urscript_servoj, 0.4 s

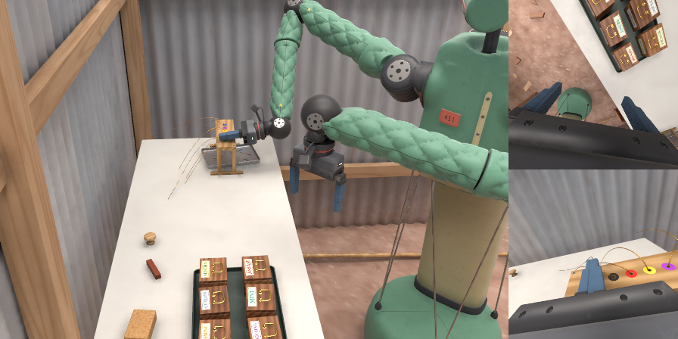R joints 38 113 -83 136 -23 -76 131, 444 -740 931, 70 -70 -14, -71 -70 0, 0. L joints 94 15 -80 88 -87 101 -107, 783 -115 1092, 0 0 -100, 0 -100 0, 110. Torso joints 617. Camera 1665 442 1740, -67 -56 -49, -65 76 0
servoj([0.6604, 1.9658, -1.4436, 2.3761, -0.3934, -1.3240, 2.2918]) # right
rq_move(255) # right
servoj([1.6368, 0.2667, -1.3972, 1.5388, -1.5166, 1.7598, -1.8592]) # left
rq_move(0) # left
set_torso([0.617])

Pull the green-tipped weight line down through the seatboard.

servoj([0.6565, 1.9606, -1.4524, 2.3781, -0.4029, -1.3341, 2.2970]) # right
rq_move(221) # right
servoj([1.6369, 0.2671, -1.3970, 1.5396, -1.5165, 1.7598, -1.8588]) # left
